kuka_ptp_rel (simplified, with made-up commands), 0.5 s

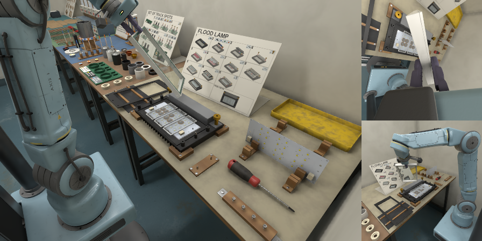R joints -26 6 22 91 -75 106 -26, 430 197 321, 44 -46 -77, 53 -56 64, 17. Torso joints 336. Base. Camera 99 -479 499, 48 63 -61, 78 -63 -3

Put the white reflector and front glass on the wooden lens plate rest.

PTP_REL {A1 -2.26, A2 -0.28, A3 4.91, A4 1.96, A5 6.92, A6 -17.24, A7 -5.56}
GRIP(0.4)
